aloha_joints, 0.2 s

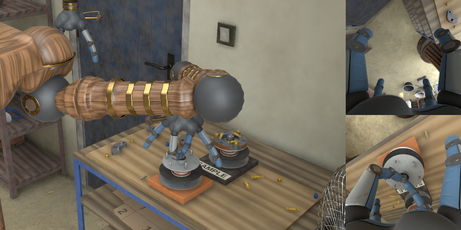R joints 87 101 -99 132 92 -77 41, 467 -428 131, 0 -1 -100, 100 7 0, 14, tips 0 -17 163, 130 0 170, 0 16 162, -130 0 170. L joints 44 101 -79 102 -77 99 -30, 664 186 313, 0 0 -100, 0 -100 0, 195, tips 0 110 179, 110 0 179, 0 -110 179, -110 0 179. Torso joints 296. Camera -688 -1043 900, 79 44 -43, 50 -87 2
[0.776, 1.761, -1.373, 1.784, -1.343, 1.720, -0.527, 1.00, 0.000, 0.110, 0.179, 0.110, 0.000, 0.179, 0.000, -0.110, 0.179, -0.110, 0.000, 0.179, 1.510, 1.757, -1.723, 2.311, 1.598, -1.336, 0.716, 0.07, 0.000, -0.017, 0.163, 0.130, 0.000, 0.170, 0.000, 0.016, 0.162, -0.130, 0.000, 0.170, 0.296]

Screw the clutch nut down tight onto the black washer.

[0.776, 1.762, -1.373, 1.783, -1.342, 1.721, -0.527, 1.00, 0.000, 0.110, 0.179, 0.110, 0.000, 0.179, 0.000, -0.110, 0.179, -0.110, 0.000, 0.179, 1.514, 1.756, -1.723, 2.311, 1.600, -1.327, 1.121, 0.00, 0.000, -0.012, 0.160, 0.125, 0.000, 0.173, 0.001, 0.011, 0.159, -0.125, 0.000, 0.173, 0.296]
